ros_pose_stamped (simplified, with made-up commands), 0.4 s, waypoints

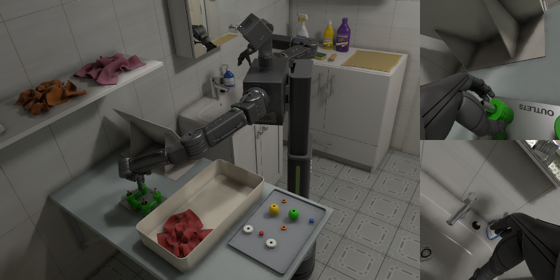R 273 -536 207, 0 0 -100, 90 -43 0, 81, tips 13 -10 103, 18 89 104, 3 90 105, -11 90 102, -24 88 86. L 540 456 56, 0 -1 -100, -41 91 -1, 41, tips 13 -12 105, 20 -66 106, 5 -66 106, -8 -34 51, -19 -33 47. Base. Camera -204 1449 1038, 30 -78 -55, -95 -29 -11
right_pose: {position: {x: 0.2732, y: -0.5361, z: 0.2066}, orientation: {x: -0.847, y: -0.532, z: -0.001, w: 0.001}}
right_gripper: {position: 0.0806}
right_thumb: {thumb_x: 0.0126, thumb_y: -0.0104, thumb_z: 0.1033}
right_index: {index_x: 0.0177, index_y: 0.0890, index_z: 0.1043}
right_middle: {middle_x: 0.0033, middle_y: 0.0896, middle_z: 0.1053}
right_ring: {ring_x: -0.0105, ring_y: 0.0899, ring_z: 0.1022}
right_little: {little_x: -0.0237, little_y: 0.0878, little_z: 0.0858}
left_pose: {position: {x: 0.5397, y: 0.4564, z: 0.0561}, orientation: {x: 0.209, y: -0.978, z: 0.004, w: 0.001}}
left_gripper: {position: 0.0413}
left_thumb: {thumb_x: 0.0129, thumb_y: -0.0119, thumb_z: 0.1046}
left_index: {index_x: 0.0198, index_y: -0.0660, index_z: 0.1055}
left_middle: {middle_x: 0.0052, middle_y: -0.0656, middle_z: 0.1056}
left_ring: {ring_x: -0.0084, ring_y: -0.0344, ring_z: 0.0512}
left_little: {little_x: -0.0187, little_y: -0.0333, little_z: 0.0474}
base: {forward: 0.0000, left: 0.0000, turn_left: 0.000}

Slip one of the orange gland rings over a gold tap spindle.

right_pose: {position: {x: 0.2729, y: -0.5360, z: 0.2068}, orientation: {x: -0.847, y: -0.532, z: -0.001, w: 0.000}}
right_thumb: {thumb_x: 0.0125, thumb_y: -0.0103, thumb_z: 0.1033}
left_pose: {position: {x: 0.5393, y: 0.4568, z: 0.0741}, orientation: {x: 0.209, y: -0.978, z: 0.004, w: 0.001}}
left_gripper: {position: 0.0415}
left_thumb: {thumb_x: 0.0127, thumb_y: -0.0121, thumb_z: 0.1046}
left_index: {index_x: 0.0196, index_y: -0.0663, index_z: 0.1055}
left_middle: {middle_x: 0.0052, middle_y: -0.0657, middle_z: 0.1055}
left_ring: {ring_x: -0.0084, ring_y: -0.0335, ring_z: 0.0553}
left_little: {little_x: -0.0181, little_y: -0.0333, little_z: 0.0491}
